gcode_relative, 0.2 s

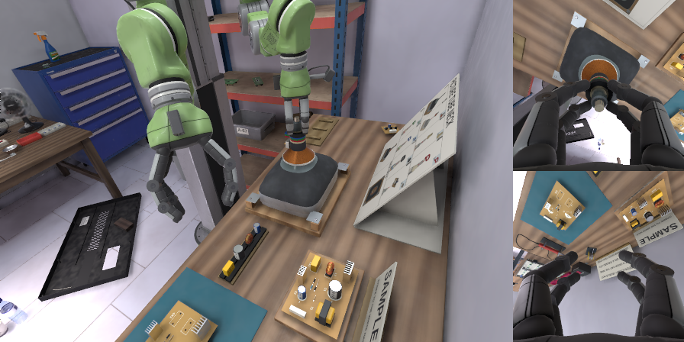R 485 -493 289, 43 -31 -85, 59 81 0, 60, tips 18 -38 147, 18 38 147, -18 38 147, -18 -38 147. L 435 -125 229, 0 0 -100, 55 -84 0, 24, tips 20 20 145, 18 -20 146, -18 -18 145, -18 19 146. Base. Camera 759 -658 557, -55 59 -59, 79 60 -13

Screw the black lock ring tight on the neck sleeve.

T1 G91 G1 X0.7 Y0.2 Z-0.2 A0.0 B0.0 C0.0 S59.3
T2 G91 G1 X0.6 Y0.2 Z-0.3 A0.0 B0.0 C0.0 S43.6
T2 M100 (thumb) -0.6 2.7 -0.4
T2 M100 (index) 0.0 -2.1 -0.5
T2 M100 (middle) 0.0 -2.6 -0.7
T2 M100 (ring) 0.0 3.6 0.3
M100 (base) 0.3 0.0 0.0
